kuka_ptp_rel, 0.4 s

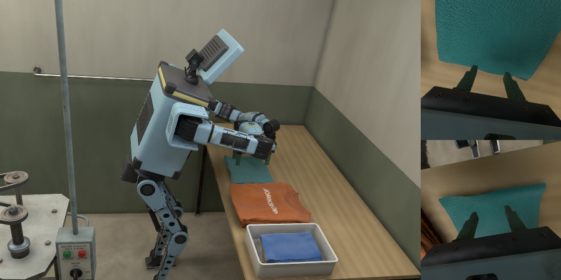R joints 99 16 -99 109 76 -82 94, 367 -10 874, -1 0 -100, -1 100 0, 59. L joints 80 0 -62 66 51 -99 53, 538 -11 874, 1 0 -100, 3 100 0, 58. Torso joints 462. Base. Camera -276 -1764 1981, 23 85 -47, 97 -21 11

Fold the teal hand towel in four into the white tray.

R: PTP_REL {A1 -0.97, A2 -0.15, A3 -0.66, A4 -0.71, A5 -1.10, A6 0.67, A7 -0.25}
R: GRIP(58.7)
L: PTP_REL {A1 -0.74, A2 -0.17, A3 -0.37, A4 -0.69, A5 -0.56, A6 1.05, A7 -0.29}
